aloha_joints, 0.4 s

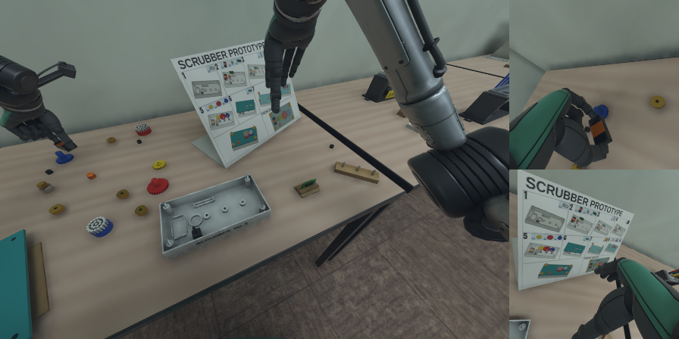R joints 99 16 -45 97 42 -114 51, 595 -38 232, 0 0 -100, 100 0 0, 96, tips 15 -12 123, 21 106 124, 4 106 125, -13 107 122, -28 104 102. L joints 95 64 -63 76 44 -92 74, 630 541 81, 0 0 -100, -35 -94 0, 28, tips 15 -16 124, 15 -74 125, 6 -45 62, -10 -43 56, -22 -42 51. Torso joints 92. Base. Head 0 26. Camera 243 0 372, 69 0 -72, 0 -100 0
[1.654, 1.124, -1.091, 1.334, 0.769, -1.613, 1.296, 0.29, 0.015, -0.016, 0.124, 0.015, -0.074, 0.125, 0.006, -0.045, 0.062, -0.010, -0.043, 0.056, -0.022, -0.042, 0.051, 1.723, 0.273, -0.779, 1.698, 0.732, -1.998, 0.889, 1.00, 0.015, -0.012, 0.123, 0.021, 0.106, 0.124, 0.004, 0.106, 0.125, -0.013, 0.107, 0.122, -0.028, 0.104, 0.102, 0.092, 0.000, 0.000, 0.000, 0.000, 0.448]

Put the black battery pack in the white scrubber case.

[1.654, 1.119, -1.091, 1.321, 0.770, -1.608, 1.290, 0.14, 0.015, -0.028, 0.122, 0.016, -0.062, 0.123, 0.006, -0.045, 0.062, -0.010, -0.044, 0.056, -0.022, -0.042, 0.051, 1.726, 0.267, -0.784, 1.688, 0.729, -1.995, 0.888, 1.00, 0.015, -0.012, 0.123, 0.021, 0.106, 0.124, 0.004, 0.106, 0.125, -0.013, 0.107, 0.122, -0.028, 0.104, 0.102, 0.091, 0.003, 0.003, 0.002, 0.000, 0.448]
